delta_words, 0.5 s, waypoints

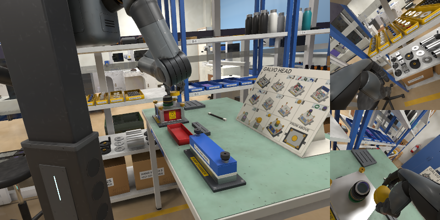R 30 207 1057, 1 100 -1, 84 0 54, 47, tips 18 15 124, 26 77 125, 6 78 124, -14 43 56. L -591 289 1116, 1 100 0, 46 -1 -89, 12, tips 16 -32 123, 25 -61 124, 6 -61 125, -13 -40 67. Base. Camera 377, -2 28 96, 100 8 0

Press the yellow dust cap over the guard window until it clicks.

R left 38 up 10 away 48 tipaway 1 ccw 11 close 14t506547483i498475494m500476492r500500500 L left 1 up 1t500500500i499501500m500501500r500500500 B500500500
